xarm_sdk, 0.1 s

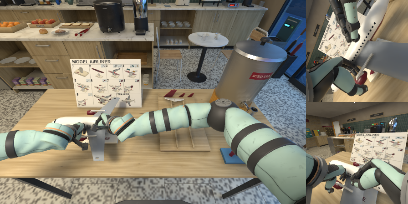R 406 241 177, -13 73 -67, 98 18 0, 0, tips 11 34 104, 18 40 105, 3 41 105. L 403 326 107, 0 24 -97, -100 -2 -1, 38, tips 13 -14 104, 17 -65 105, 3 -64 105. Base. Head 0 42. Camera 105 2 632, 70 0 -71, 0 -100 0
right.set_servo_cartesian([405.6, 240.6, 176.5, -179.9, -47.9, 100.3])
right.set_gripper_position(0)
right.move_thumb(11.4, 34.0, 104.0)
right.move_index(18.5, 40.2, 104.8)
right.move_middle(3.2, 40.8, 104.6)
left.set_servo_cartesian([402.8, 325.5, 106.7, -179.7, 14.0, -89.0])
left.set_gripper_position(404)
left.move_thumb(12.6, -13.7, 104.1)
left.move_index(17.5, -64.9, 105.4)
left.move_middle(3.1, -64.2, 105.0)
base.move(0.0, 0.0, 0.0)
head.move(0.0, 42.0)

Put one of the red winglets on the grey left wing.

right.set_servo_cartesian([405.8, 240.5, 176.4, -179.9, -47.9, 100.3])
right.move_thumb(12.3, 36.9, 103.1)
right.move_index(18.6, 41.0, 104.8)
right.move_middle(3.9, 40.4, 104.5)
left.set_servo_cartesian([402.8, 324.6, 116.9, -179.7, 14.0, -89.0])
left.move_thumb(12.7, -13.6, 104.6)
left.move_index(17.4, -64.8, 105.5)
left.move_middle(3.2, -63.8, 104.9)
